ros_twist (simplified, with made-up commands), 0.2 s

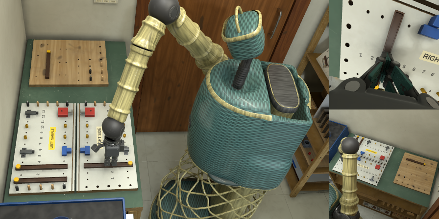R 526 183 46, 0 0 -100, 15 -99 0, 0. Base. Camera 479 1203 1472, -9 -69 -72, -99 -1 14

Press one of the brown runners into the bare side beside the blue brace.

twist: {linear: {x: -0.002, y: 0.001, z: 0.020}, angular: {x: 0.00, y: 0.00, z: 0.00}}
gripper: {position: 0.000}
cmd_vel: {linear: {x: 0.000, y: 0.000}, angular: {z: 0.00}}
